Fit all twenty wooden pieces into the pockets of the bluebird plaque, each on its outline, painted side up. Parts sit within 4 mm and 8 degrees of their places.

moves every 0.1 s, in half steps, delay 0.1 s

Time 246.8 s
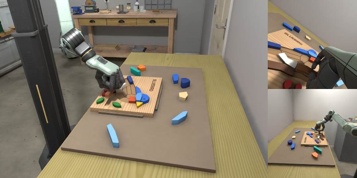C528 R472607453506600498596494473006t522537629i524571631m508554576r487551568e410578534

R497514497501496502500
R499512498500498500500t502507498
hold
hold
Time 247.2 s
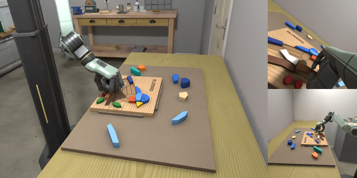C528 R471610452505600499597495475006t523537629i524571631m508554576r487551568e410578533

hold
R500502500
R499504498503502501500
R499506498505504503500
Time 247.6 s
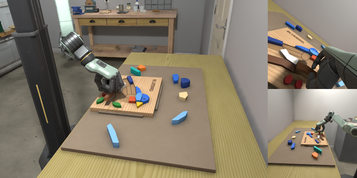C528 R471610452505600499597495474006t523538630i524571631m508554576r487551568e410578533

R500508500503502501500
R500510500
R500510500
R501510502
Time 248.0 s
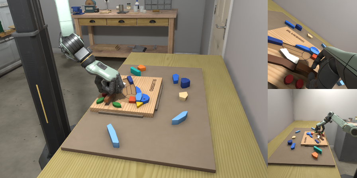C528 R471612452504600501596496473006t523538630i524571631m508554576r487551568e410578533

R501508502
R501508502
R499508503
R499508503
